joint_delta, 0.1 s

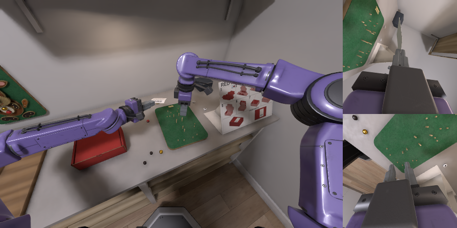R joints 128 18 62 82 -21 -100 3, 525 -58 191, 0 0 -100, 99 -16 0, 26. L joints 109 65 69 126 14 24 -7, 564 99 204, 76 -61 -23, 30 1 95, 0. Torso joints 645. Base. Head 0 45. Camera 132 0 563, 71 0 -71, 0 -100 0

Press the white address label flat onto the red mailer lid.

R501501500502499501500500 L500500500501499501500499 B500500570
